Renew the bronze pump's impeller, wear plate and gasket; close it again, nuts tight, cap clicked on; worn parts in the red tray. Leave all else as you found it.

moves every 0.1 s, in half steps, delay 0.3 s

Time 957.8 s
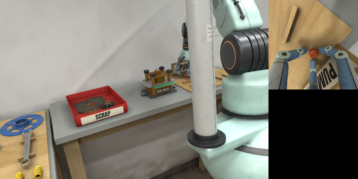C523 R567595532495599509461490591038t500473646i523514646m477513647e571473463

R500500502496500498500
hold
hold
Rt500504500i496498500m505497500
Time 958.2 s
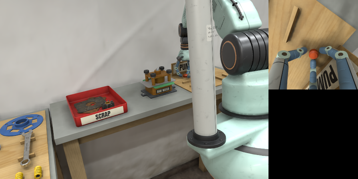C523 R567596532500600501461499592038t500473646i523514646m477513647e569477466

hold
Rt500504500i496498500
Rt500504500i496497500m505497500
Rt500504500i496497500m505497500
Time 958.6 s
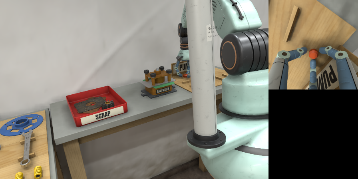C523 R567596532500600500461500592037t500474646i523513646m477513647e569477466

Rt500504500i496497500m505497500
Rt500502500i499500500m501500499
Rt500505498i493496496m508496496
Rt500510495i485492492m515492491
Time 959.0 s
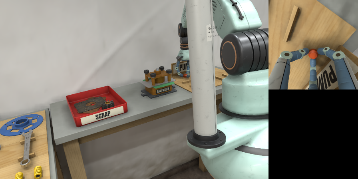C523 R567596532500600500461500592025t500479646i518510647m483509647e569477466

Rt500515492i480489488m520489488
R500498500t500514493i481490489
R500480500m517489490
R500456500i482489490
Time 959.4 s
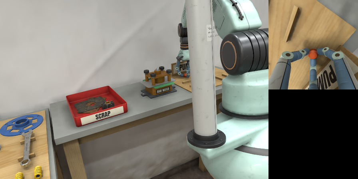C523 R567596532500600500461500592022t500480646i517510646m485509646e569477466

R500426500
R498408498
R491398493
R480404482498500500500
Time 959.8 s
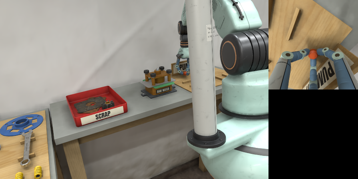C523 R567591532500600500461500592020t500481645i516510646m486509646e569475464

R462418466
R445436450
R434462438
R427482431
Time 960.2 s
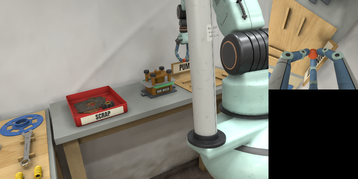C523 R565571530500600500461500592020t500481645i516510646m486508646e569465455

R425494429
R424498427
R423500429
R425500429
